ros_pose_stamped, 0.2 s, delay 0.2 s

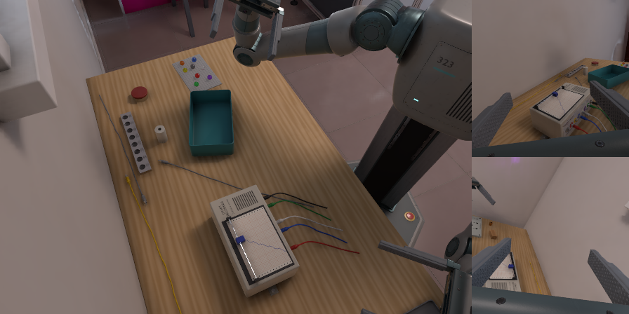R 398 -444 484, 87 45 -20, 49 -77 40, 128. L 617 30 287, 17 -97 -17, -98 -18 6, 128. Base. Camera 895 -101 948, -44 -33 -84, -59 81 -1
right_pose: {position: {x: 0.3979, y: -0.4443, z: 0.4837}, orientation: {x: -0.699, y: -0.336, z: -0.631, w: 0.017}}
right_gripper: {position: 0.1280}
left_pose: {position: {x: 0.6167, y: 0.0296, z: 0.2870}, orientation: {x: 0.599, y: -0.473, z: 0.482, w: 0.430}}
left_gripper: {position: 0.1280}
base: {forward: 0.0000, left: 0.0000, turn_left: 0.000}

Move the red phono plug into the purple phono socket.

right_pose: {position: {x: 0.3970, y: -0.4420, z: 0.4849}, orientation: {x: -0.699, y: -0.337, z: -0.631, w: 0.016}}
left_pose: {position: {x: 0.6160, y: 0.0317, z: 0.2873}, orientation: {x: 0.598, y: -0.473, z: 0.483, w: 0.430}}
base: {forward: 0.0011, left: -0.0163, turn_left: 0.019}
